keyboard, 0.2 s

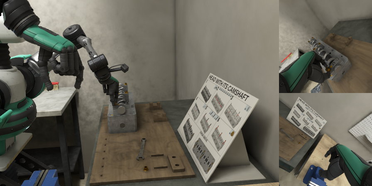R -180 126 586, 0 100 0, 100 0 7, 30, tips 15 16 125, 15 78 126, 6 44 74, -10 40 66, -22 39 59. L -126 329 1113, 2 100 5, -22 5 -97, 7, tips 15 -31 124, 15 -63 125, 6 -43 73, -10 -40 65, -21 -40 59. Base. Camera 1341, -1 26 97, 100 5 0

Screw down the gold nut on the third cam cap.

L> x1 middle 0 -1 1
